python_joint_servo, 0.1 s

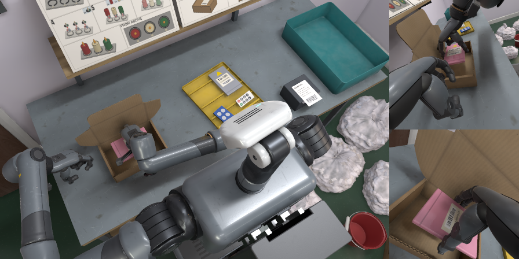R joints 37 -1 -70 91 -4 -94 79, 454 173 105, 2 0 -100, 100 2 2, 89, tips 17 -7 124, 28 99 124, 6 99 125, -13 42 57. L joints -4 74 1 106 112 -80 -51, 420 372 150, -23 -11 -97, -40 92 -1, 16, tips 17 -23 107, 26 -69 109, 6 -44 74, -13 -40 67. Torso joints 657. Base. Camera -56 227 1189, 37 -24 -90, -50 -87 3
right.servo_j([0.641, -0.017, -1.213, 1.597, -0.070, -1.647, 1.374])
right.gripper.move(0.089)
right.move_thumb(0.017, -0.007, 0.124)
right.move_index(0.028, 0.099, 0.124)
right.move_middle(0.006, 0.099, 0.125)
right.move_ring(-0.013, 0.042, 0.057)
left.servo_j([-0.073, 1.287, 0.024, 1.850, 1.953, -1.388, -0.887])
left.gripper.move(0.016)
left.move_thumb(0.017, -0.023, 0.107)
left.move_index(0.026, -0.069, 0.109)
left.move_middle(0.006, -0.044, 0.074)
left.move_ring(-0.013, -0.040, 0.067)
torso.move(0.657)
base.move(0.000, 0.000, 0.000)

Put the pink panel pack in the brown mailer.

right.servo_j([0.638, -0.014, -1.213, 1.591, -0.068, -1.636, 1.373])
right.gripper.move(0.075)
right.move_thumb(0.018, 0.009, 0.127)
right.move_index(0.027, 0.089, 0.126)
right.move_middle(0.006, 0.091, 0.125)
left.servo_j([-0.072, 1.286, 0.024, 1.847, 1.954, -1.389, -0.889])
left.move_index(0.025, -0.068, 0.108)
left.move_middle(0.006, -0.043, 0.074)
